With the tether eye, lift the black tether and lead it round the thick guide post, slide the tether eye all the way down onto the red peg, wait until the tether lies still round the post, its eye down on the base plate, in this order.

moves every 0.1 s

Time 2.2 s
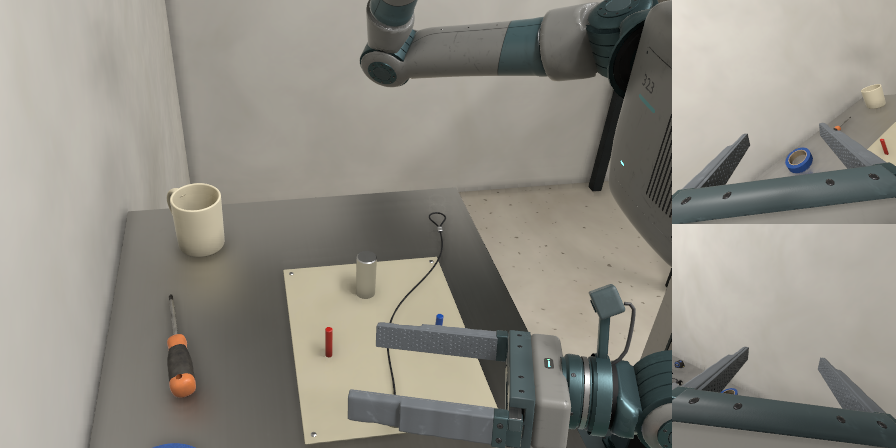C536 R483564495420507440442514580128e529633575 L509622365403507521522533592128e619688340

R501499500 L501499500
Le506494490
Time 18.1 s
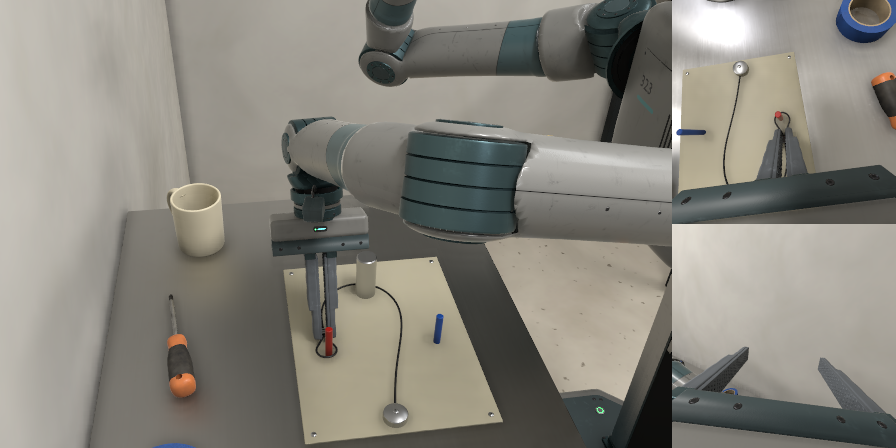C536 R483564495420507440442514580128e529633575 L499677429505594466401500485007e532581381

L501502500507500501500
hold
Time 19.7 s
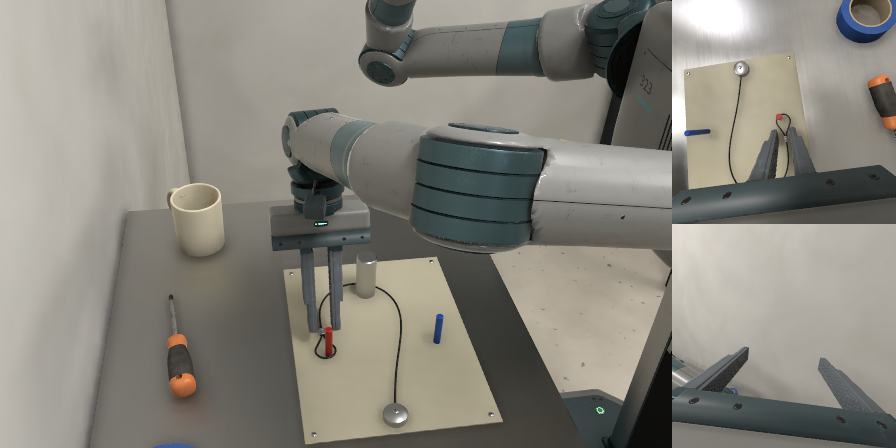C536 R483564495420507440442514580128e529633575 L499671429504596472401500486020e533579377

L509450497
L513445496
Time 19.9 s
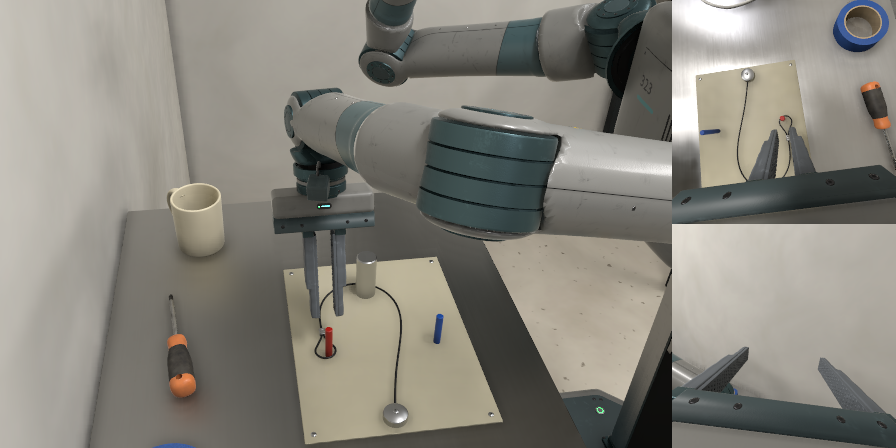C536 R483564495420507440442514580128e529633575 L500664428504596472401500486020e535575376

L517445496
L519452496
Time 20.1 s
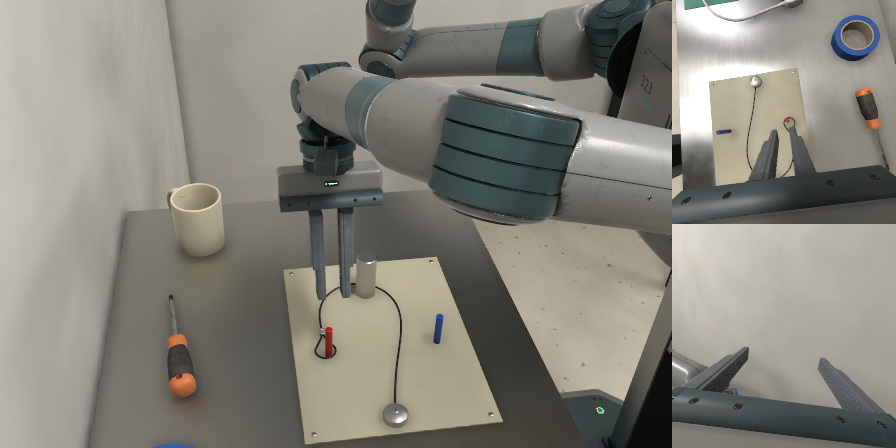C536 R483564495420507440442514580128e529633575 L502657428504596472401500486020e537569374

L520461496
L516473496
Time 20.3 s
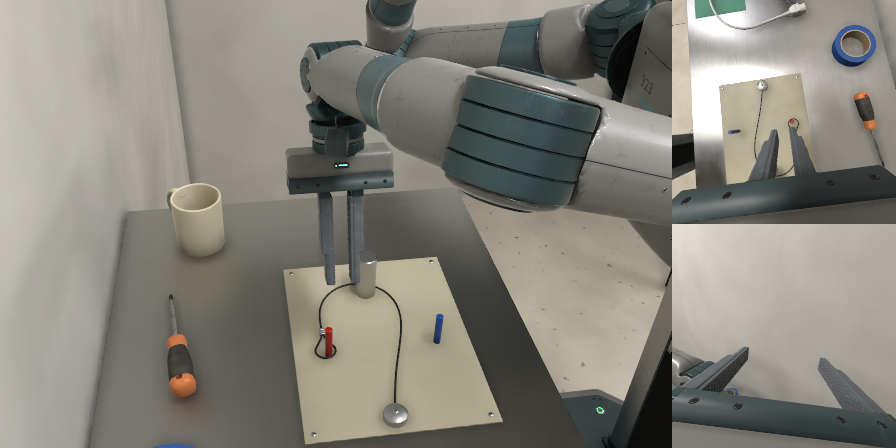C536 R483564495420507440442514580128e529633575 L505650428504596472401500486020e539565372

hold
L505493498
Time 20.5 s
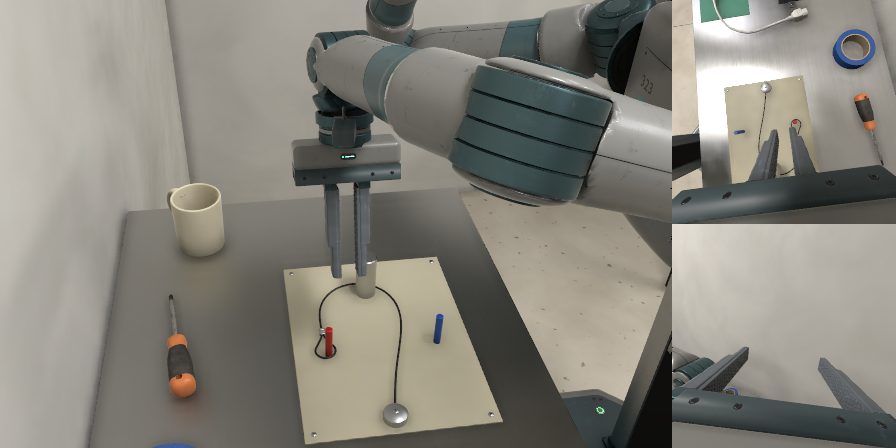C536 R483564495420507440442514580128e529633575 L507647427504596472401500486020e540563371

hold
hold
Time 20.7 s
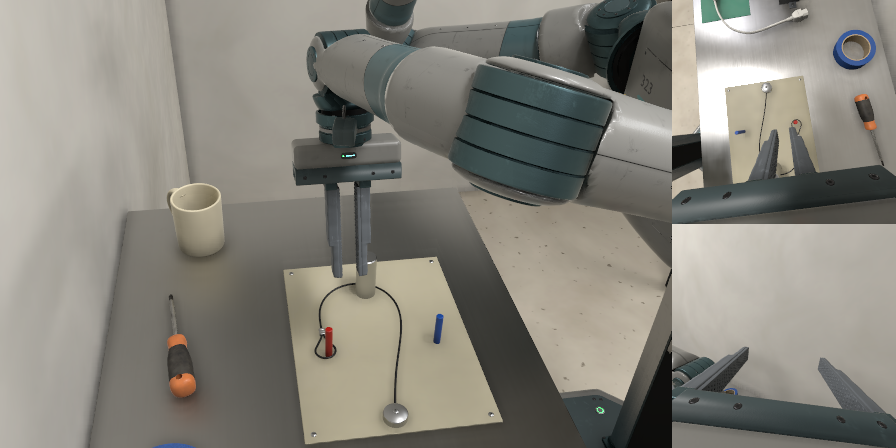C536 R483564495420507440442514580128e529633575 L507647427504596472401500486020e540562371

hold
hold
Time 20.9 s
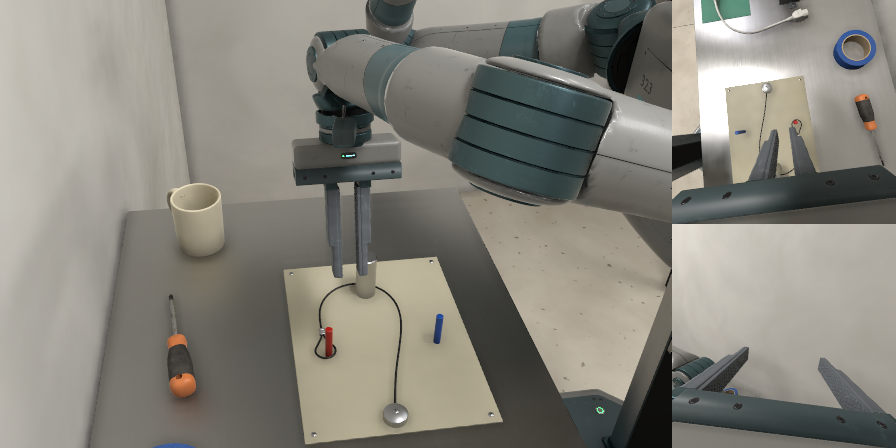C536 R483564495420507440442514580128e529633575 L507647427505596472401500486020e540562371

hold
hold
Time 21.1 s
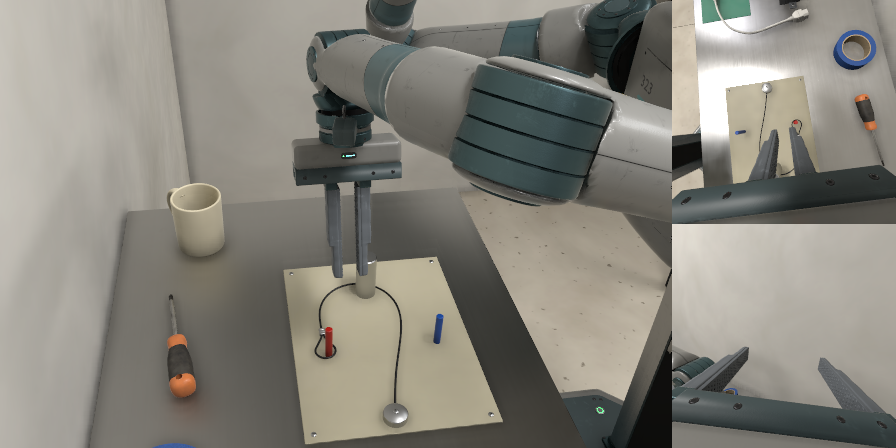C536 R483564495420507440442514580128e529633575 L507646427505596472401500485020e540562371

hold
hold
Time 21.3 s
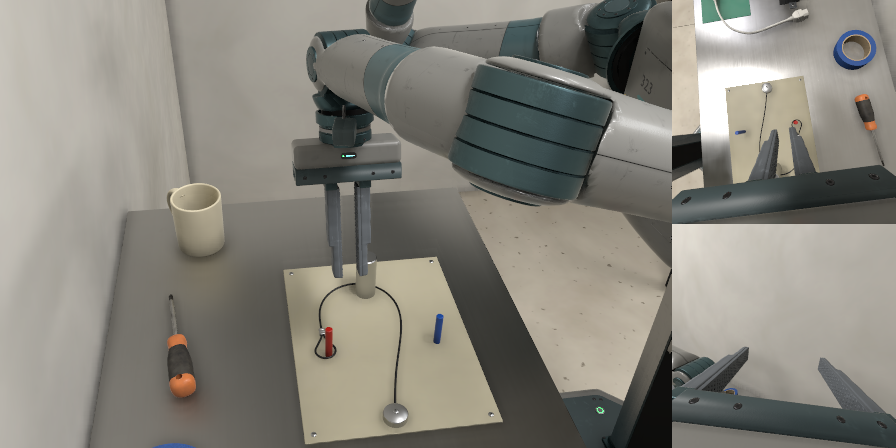C536 R483564495420507440442514580128e529633575 L507647427505596472401500485020e540562371

hold
hold
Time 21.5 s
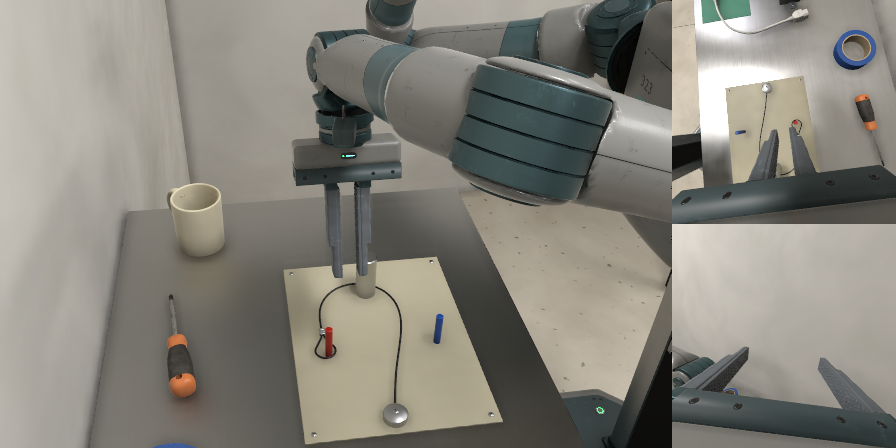C536 R483564495420507440442514580128e529633575 L507647427505596472401500485020e540562371

hold
hold
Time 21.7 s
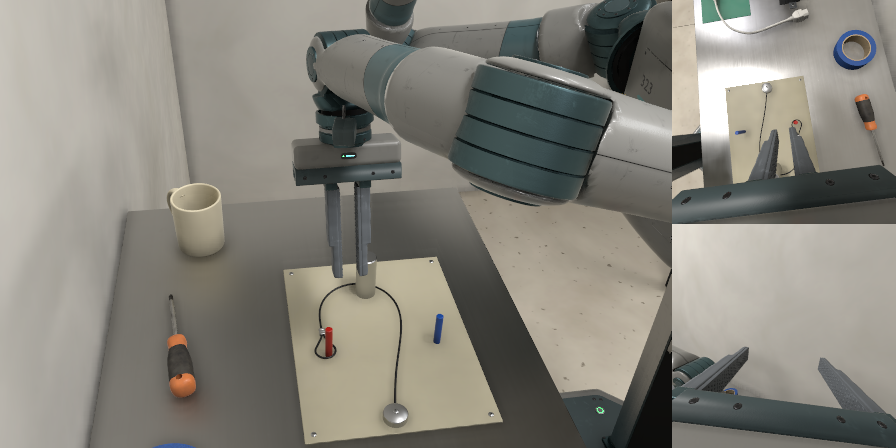C536 R483564495420507440442514580128e529633575 L507647427505596472401500485020e540562371

hold
hold
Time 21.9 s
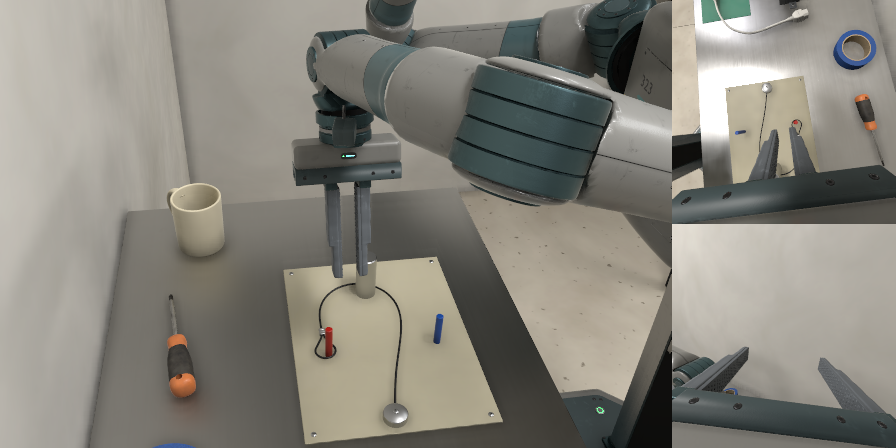C536 R483564495420507440442514580128e529633575 L507647427505596472401500485020e540562371

hold
hold
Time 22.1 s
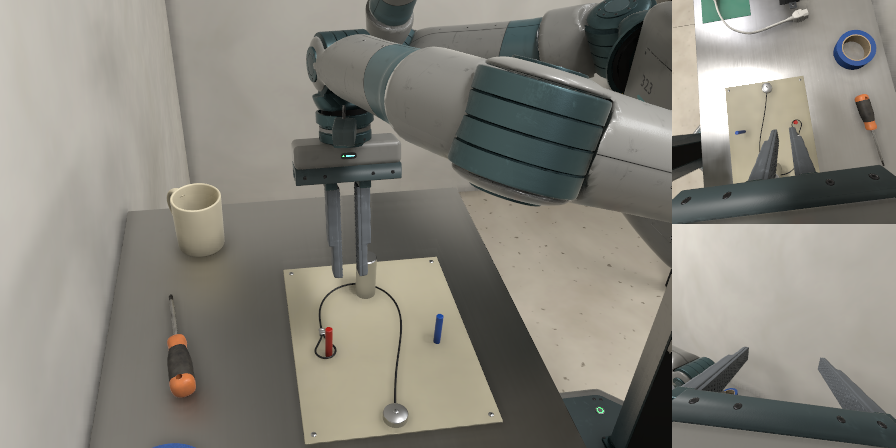C536 R483564495420507440442514580128e529633575 L507647427505596472401500485020e540562371

hold
hold
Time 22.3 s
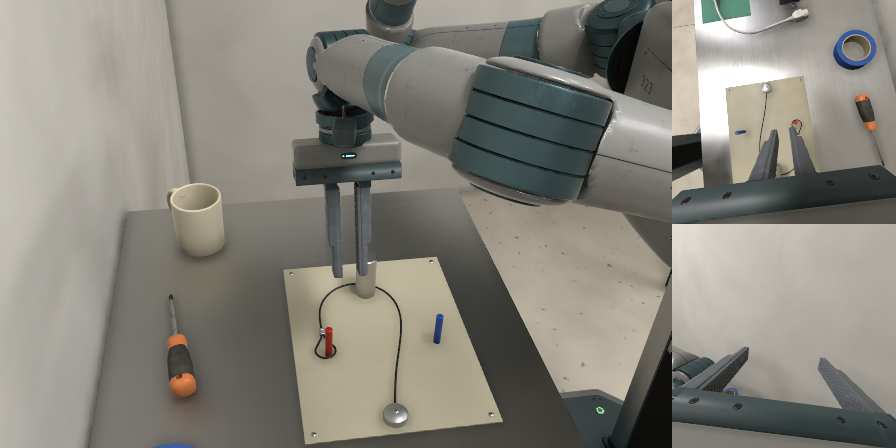C536 R483564495420507440442514580128e529633575 L507647427505596472401500485020e540562371

hold
hold
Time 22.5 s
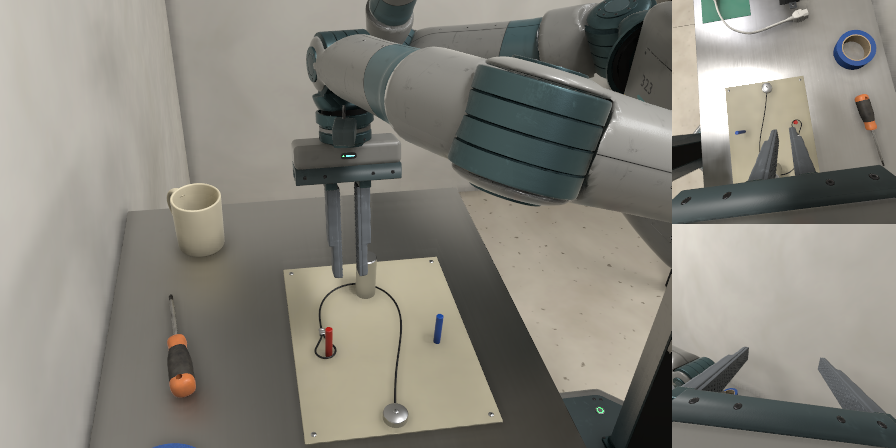C536 R483564495420507440442514580128e529633575 L507647427505596472401500486020e540562371

hold
hold
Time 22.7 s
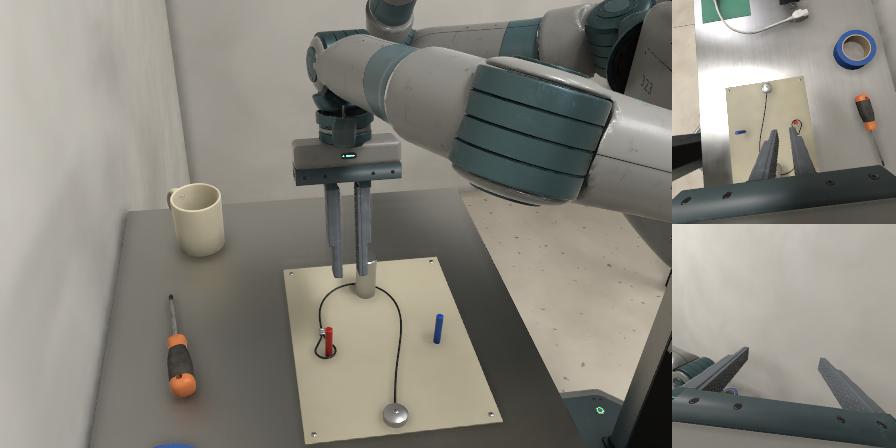C536 R483564495420507440442514580128e529633575 L507647427505596472401500486020e540562371

hold
hold
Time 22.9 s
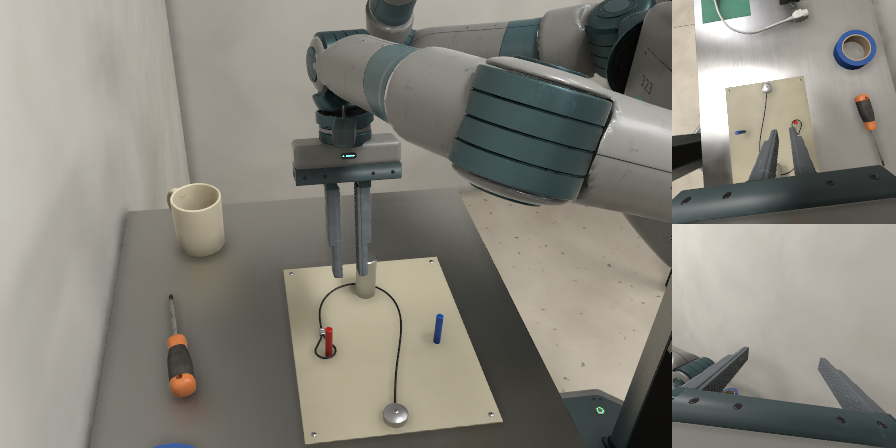C536 R483564495420507440442514580128e529633575 L507647427505596472401500485020e540562371

hold
hold
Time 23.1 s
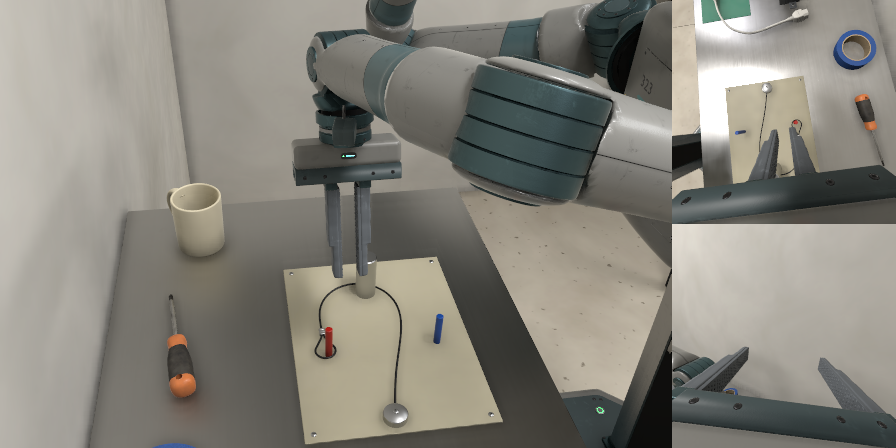C536 R483564495420507440442514580128e529633575 L507647427505596472401500485020e540562371

done
